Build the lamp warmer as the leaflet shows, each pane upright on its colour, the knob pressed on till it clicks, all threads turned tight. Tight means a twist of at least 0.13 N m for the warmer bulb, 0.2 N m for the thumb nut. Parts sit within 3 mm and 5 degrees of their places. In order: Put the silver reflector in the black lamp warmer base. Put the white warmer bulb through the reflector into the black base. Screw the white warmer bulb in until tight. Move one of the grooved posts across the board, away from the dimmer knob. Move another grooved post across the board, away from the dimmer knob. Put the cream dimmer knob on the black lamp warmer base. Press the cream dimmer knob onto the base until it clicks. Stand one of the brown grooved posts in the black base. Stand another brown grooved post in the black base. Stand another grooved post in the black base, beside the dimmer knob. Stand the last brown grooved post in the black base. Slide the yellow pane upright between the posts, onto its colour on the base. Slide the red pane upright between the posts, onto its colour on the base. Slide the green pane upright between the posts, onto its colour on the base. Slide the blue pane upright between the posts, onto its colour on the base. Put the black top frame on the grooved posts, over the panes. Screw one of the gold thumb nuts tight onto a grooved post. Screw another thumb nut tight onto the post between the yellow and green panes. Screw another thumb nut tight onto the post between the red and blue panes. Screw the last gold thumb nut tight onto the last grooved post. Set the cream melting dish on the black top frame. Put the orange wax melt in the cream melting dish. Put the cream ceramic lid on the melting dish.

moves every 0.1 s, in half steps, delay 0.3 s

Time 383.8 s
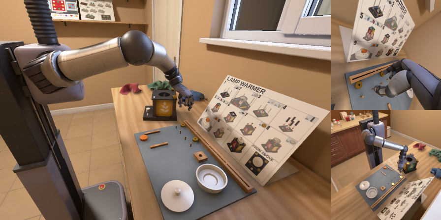C527 R527587411500600500568500426024t512514604i513564605m505536562r491534555e478517364

R527544430500540498500
R518534449500530498500
R508520471
R503508488
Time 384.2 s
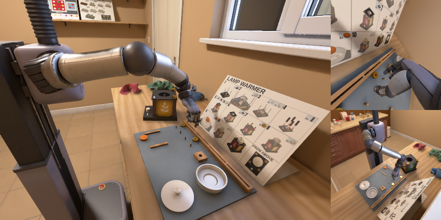C527 R533598394500600500542500409024t512514604i513564605m505537562r491534555e479524362

hold
R498498500
hold
hold
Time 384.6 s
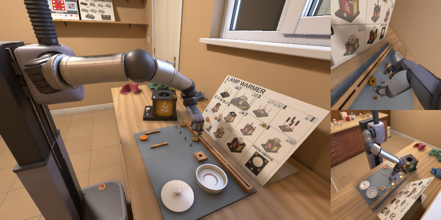C527 R535601389500600500532500405024t512514604i513564605m505537562r491534555e479526362

hold
R498506502498504500500t500503500i500498500
R498514502498510500500t500505500i500495500
R498524502500516500500t500502500i500499500
R498528502500520500500
R498536502500518500500i500501500
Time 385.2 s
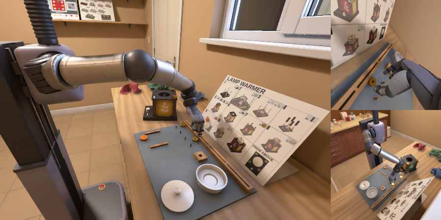C527 R535602389500600500531500405020t513516604i513562605m505537562r491534555e480527363

R498542502500512500500
R498540502
R498532500
R498520500
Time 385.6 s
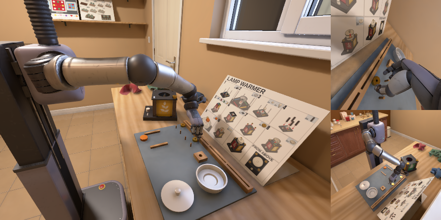C527 R535608389500600500521500402020t513517604i513562605m505537562r491534555e480531366

hold
hold
hold
hold
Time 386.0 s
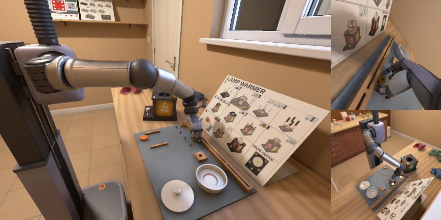C527 R535613389500600500520500402020t513517604i513562605m505537562r491534555e481533368

Rt500505500i500495500
hold
Ri500494500
Rt500504500i500494500
Ri500494500
Ri500496499
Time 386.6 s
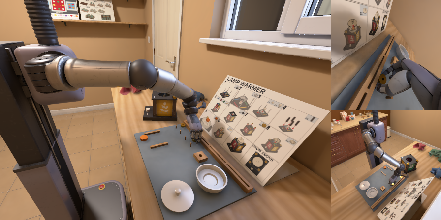C527 R535613389500600500520500402014t513521604i513558606m505537562r491534555e481533368

Rt501510497i502489496m500500498r500500498
Rt502518494i503483493m500500497
R496486502t502520493i503482493r500500497
R496468502t502520494i503482494m500500497e501488492
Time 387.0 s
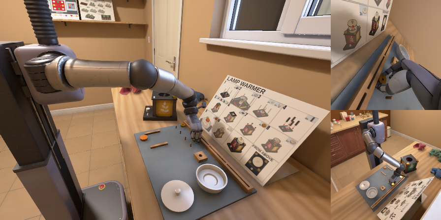C527 R535613389500600500520500402012t513521605i512555606m505537562r491534555e481533368

R494438506500496500500r500500498e497466480
R489410517500486500500i503482493m500500497r500500498e494450472
R479392536500470500500i503481493r500500498
R466388555500450500500
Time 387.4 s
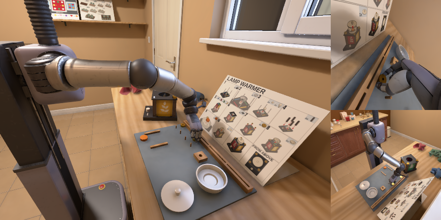C527 R535610389500600500520500402010t513523604i513553605m506537558r491534552e480531366

R455398571498434500500m500500498r500501498
R448412580498424500500e482436477
R444428586498418500500e483446481
R444442588500416500500t504519494m500501498r500501498e485458483
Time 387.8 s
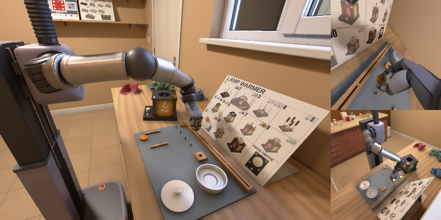C527 R532594395500600500537500407009t512523604i515553605m506537556r491534550e478520362

R444450590500416500500e487464489
R444458590500416502500e489472491
R445464592500416502500t505519494
R444470590500414502500
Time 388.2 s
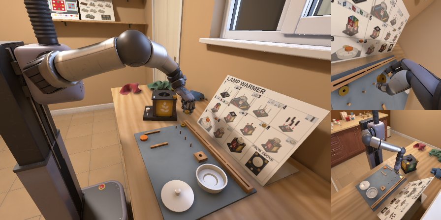C527 R524583408500600499574499433010t511523604i516553605m506537554r491535548e476512359

R444472590502414500500
R444476590502414500500
R444478590502414500500e496492502
R444482590500414500500e500500506
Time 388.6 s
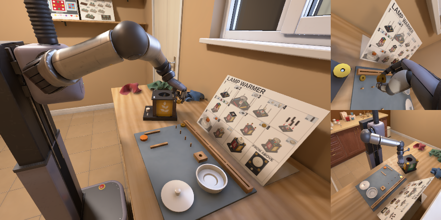C527 R515577423500600499597500474010t513523604i516553605m506538553r491536547e475508359

R443484592500414500500t505519494r500501500e503504510
R444486590500416500500e505506516
R442488590500416502500e506508522
R444490590500414502500e508512525
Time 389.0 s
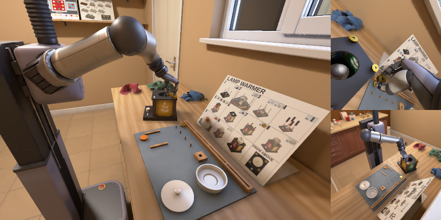C527 R507574437500600499598500522010t513523604i516553605m506538553r491536547e474507360

R444494590502414500500
R445496592502414500500
R448500586502420500500
R453502576502428500500
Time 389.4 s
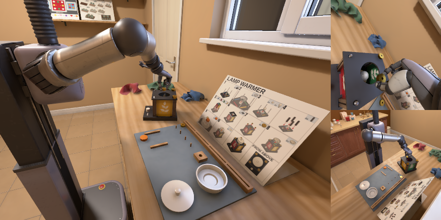C527 R498573451500600499577501564010t515523604i515553605m506538553r491537547e475509364

R462506561502442500500
R473508544502458500500e510532527
R482508527500474500500
R491506515500486500500
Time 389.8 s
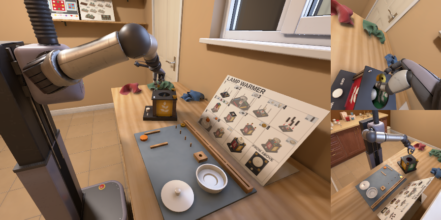C527 R490573465500600499543501591010t515523604i515553605m506538553r491537547e477512371

R494502506
hold
hold
hold
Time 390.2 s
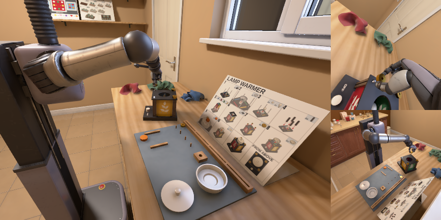C527 R488574469500600500528500596010t515523604i515553605m506538553r491537547e478515374

hold
hold
hold
hold
R498500498
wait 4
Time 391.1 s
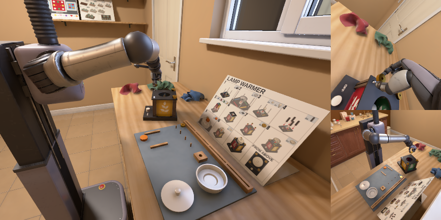C527 R487574469500600500528500596010t515523604i515553605m506538553r491537547e478515373

R498498500500500496500
R498498498497500492500
R498502496497500490500
R496506498497500492500
R498512498
R498514500
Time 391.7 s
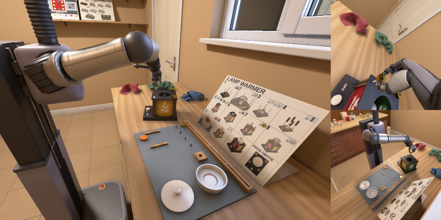C527 R488574469502600499528500596010t515523604i515553605m506538553r491537547e477514374

R498514500
R496514500
R496514500
R498514500
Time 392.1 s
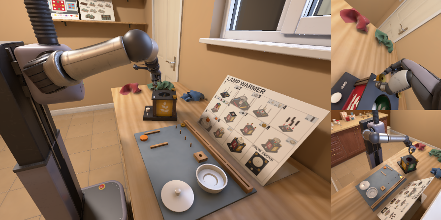C527 R488576468505600498528500596010t515523604i515553605m506538553r491537547e477514374

R498514500
R498514500
R498510500
hold
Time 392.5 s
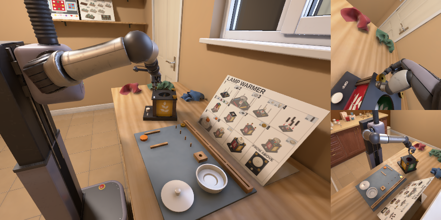C527 R487578468505600499528500596010t515523604i515553605m506538553r491537547e478515374

hold
R498502500500522500500
R498500500500544498500e493484517
R498500500500564498500
